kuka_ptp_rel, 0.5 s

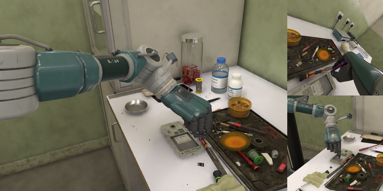R joints 93 48 -110 85 45 -76 104, 663 -337 56, 14 -10 -99, 59 -79 16, 0, tips 15 39 124, 17 58 126, 7 45 63, -10 43 56, -22 42 51. Torso joints 576. Camera 398 -757 447, 26 83 -49, 94 -33 -8

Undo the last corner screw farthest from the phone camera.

PTP_REL {A1 1.06, A2 0.99, A3 -1.94, A4 1.35, A5 -0.79, A6 3.16, A7 -1.35}
GRIP(0.1)
SET_torso({t1 1.0})
